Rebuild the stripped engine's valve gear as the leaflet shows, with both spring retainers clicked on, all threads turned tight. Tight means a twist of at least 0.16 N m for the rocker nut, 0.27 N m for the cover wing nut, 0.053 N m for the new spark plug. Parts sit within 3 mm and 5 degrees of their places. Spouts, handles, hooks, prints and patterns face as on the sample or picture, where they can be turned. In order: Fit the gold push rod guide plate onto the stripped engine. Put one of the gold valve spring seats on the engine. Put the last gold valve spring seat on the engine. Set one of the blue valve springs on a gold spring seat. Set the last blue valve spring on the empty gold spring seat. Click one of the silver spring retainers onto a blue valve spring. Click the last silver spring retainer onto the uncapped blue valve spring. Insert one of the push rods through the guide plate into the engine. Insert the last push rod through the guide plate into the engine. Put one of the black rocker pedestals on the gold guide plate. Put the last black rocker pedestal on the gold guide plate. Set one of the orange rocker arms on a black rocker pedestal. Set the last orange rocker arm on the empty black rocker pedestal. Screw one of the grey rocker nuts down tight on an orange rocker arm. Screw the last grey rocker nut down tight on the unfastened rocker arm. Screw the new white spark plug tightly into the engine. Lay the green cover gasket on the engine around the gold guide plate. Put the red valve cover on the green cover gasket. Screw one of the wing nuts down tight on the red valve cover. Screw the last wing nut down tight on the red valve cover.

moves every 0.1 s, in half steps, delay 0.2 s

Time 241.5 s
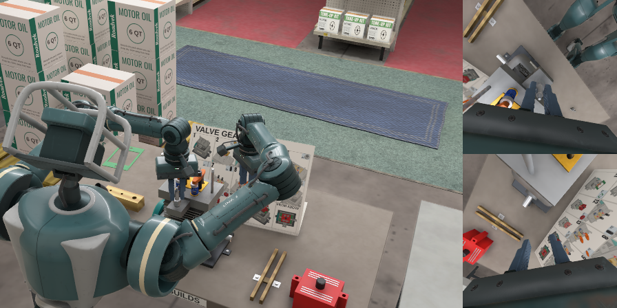C531 R525730582500600500452500588038e538669508 L475724556501600500409501460017e405677584

L500498500500388498500
L500500500500388498500e494474491
L500500500500388500500
L500500500500388500500
L500500500500388500500e495472487
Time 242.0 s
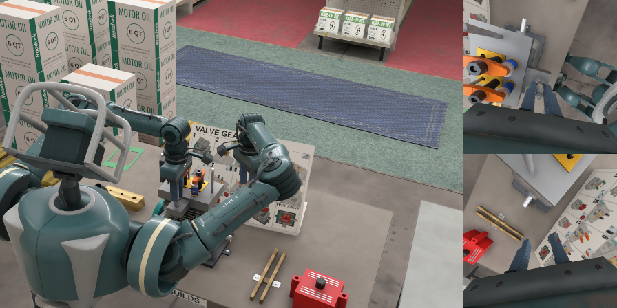C531 R525730582500600500452500588038e538669508 L475724557501600500486500401017e403670581

L500500500500388500500
L500498500500388500500e496468483
L500500500500388498500
L500500500500388498500e495468479
L498500500500388500500
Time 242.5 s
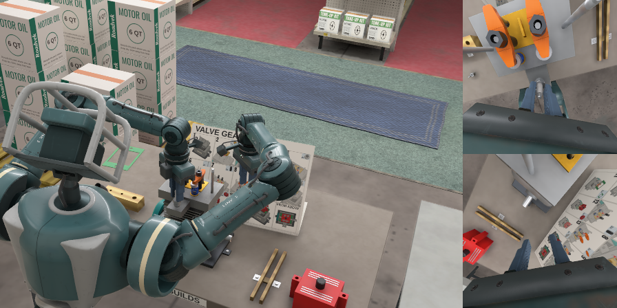C531 R525730582500600500452500588038e538669508 L475724557501600501576500435017e402663577

L500498500500388500500
L500500500500388498500e498466474
L500500500500388498500
L500500500500388500500
L500500500498388500500e502468467
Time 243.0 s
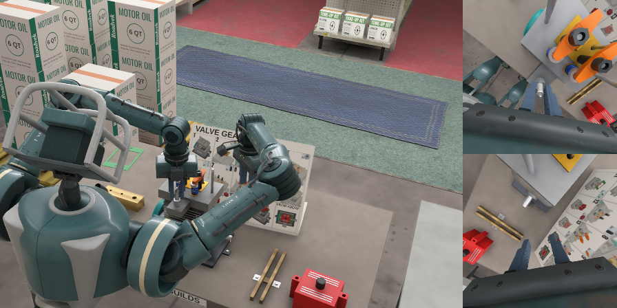C531 R525730582500600500452500588038e538670508 L475724557501600500595499531017e402654571

L500498500500396500500
L500498500500432500500
hold
L500500502500496498500
L500500500500500500483
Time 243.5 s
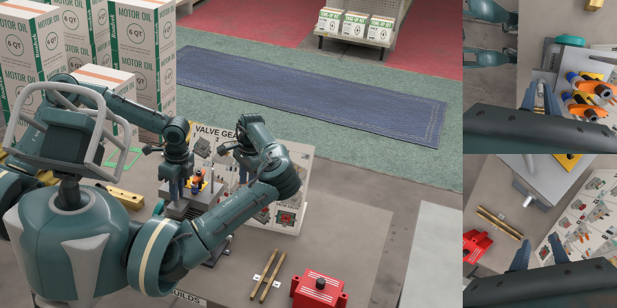C531 R525730582500600500452500588038e538669508 L475724556500600500544500590017e402649565

hold
L500500500
hold
L500500500502508500500
L500500500500546500500
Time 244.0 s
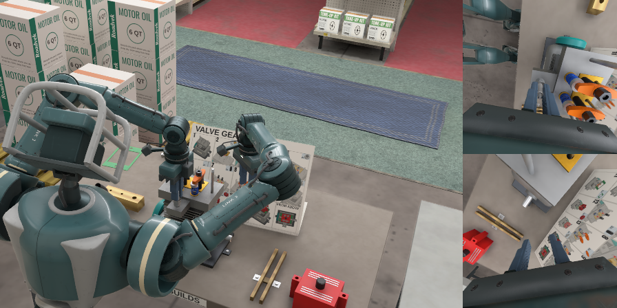C531 R525730582500600500452500588038e538669508 L475724557501600500543500590011e402649565

L500500500500586500500e496524528
L500500500500608500500
L500500500500612500500e499530531
L500500498500612500500
L500500498500612500500
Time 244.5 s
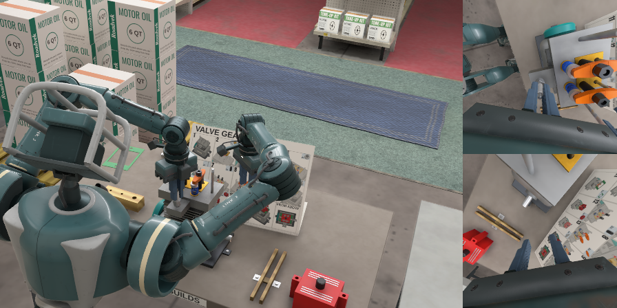C531 R525730582500600500452500588038e538670508 L475724557501600500588499548011e402655571

L500500498500612500500e502532524
L500500498500612500500
L500500498500612500500e502528518
L500500498500612500500
L500502498500612500500
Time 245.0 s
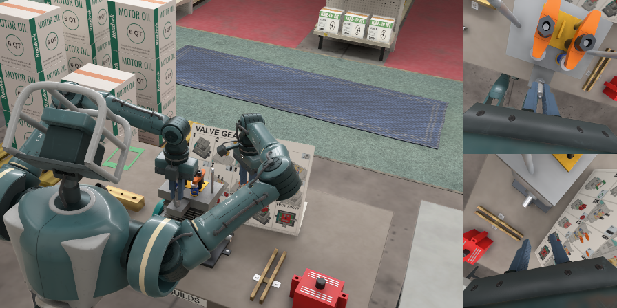C531 R525730582500600500452500588038e538670508 L475724557501600500588499452011e402663578

L500502498500612500500e504528516
L500502498500612500500
L500502498500612500500
L500502498500612500500e504524509
L500502498502612500500
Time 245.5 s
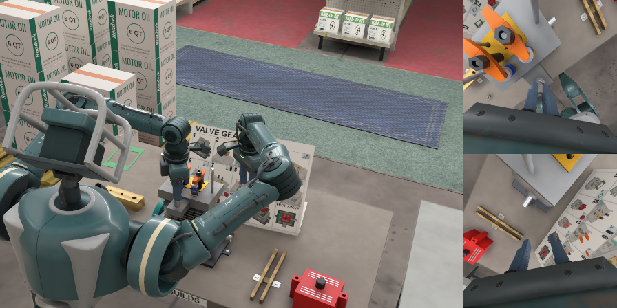C531 R525730582500600500452500588038e538669508 L475724557501600500505500400011e403671582

L500502500502612500500
L500502500500612500500
L500502500500612500500e506520507
L500502500500612500500
L500502500502612500500
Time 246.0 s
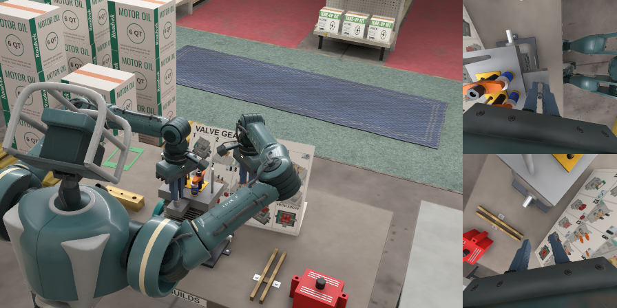C531 R525730582500600500452500588038e538670508 L475724557501600500418501443011e405678584

L500502500500612500500e507518502
L500502500500612500500
L500502500502612500500
L500502500500612500500
L500502500500612500500e503516503
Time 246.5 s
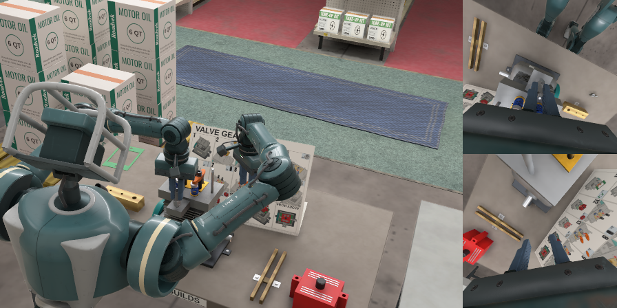C531 R525730582500600500452500588038e538670508 L475724557501600500408501539011e406683585

L500502500502612500500
L500502500500612500500
L502502500500612500500e504514501
L502502500502604500500
L501502498500568500500
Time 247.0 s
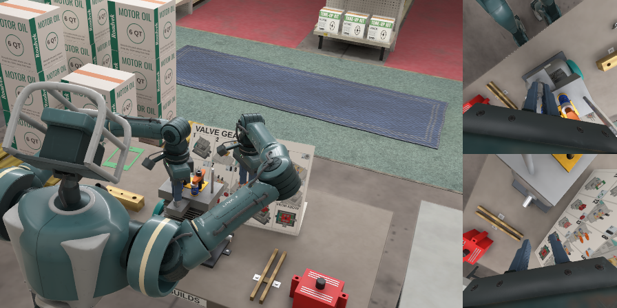C531 R525730582500600500452500588038e538670508 L474724557501600500484500599011e407687586

hold
hold
L501500498500500500500
hold
L501500498500500500510
L501500498500500500506
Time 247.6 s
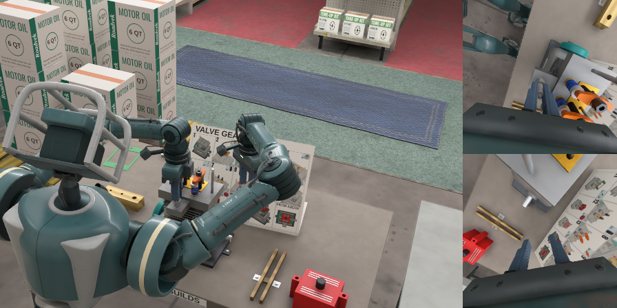C531 R525730582500600500452500588038e538670508 L474724557501600500524500597011e408688586

hold
hold
L499500502500492500500
L498500500500454500500
L500500500500414500500e492482500
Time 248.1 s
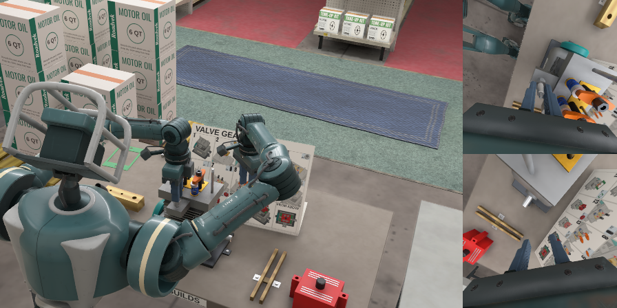C531 R525730582500600500452500588038e538670508 L475724557501600500523500597017e408688586

L500500500500392500500e488456495
L500500500500388500500
L500500500500386500500e490470494
L500500500500388498500
L500498502502388500500
